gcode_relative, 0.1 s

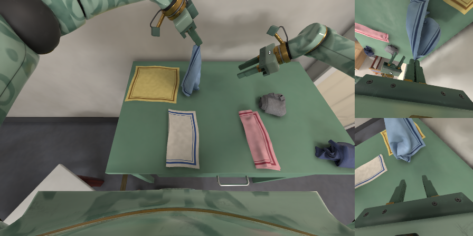R 596 -262 922, 21 66 -72, 95 -32 -2, 43. L 631 -73 1026, 10 -61 -79, 98 18 -1, 2. Base. Head 0 60. Camera 154 0 1304, 50 0 -87, 0 -100 0

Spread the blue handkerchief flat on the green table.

T1 G91 G1 X-2.3 Y-1.1 Z0.9 A1.3 B0.0 C2.1 S42.9
T2 G91 G1 X-4.7 Y1.0 Z13.8 A-0.9 B0.0 C-1.1 S0.0
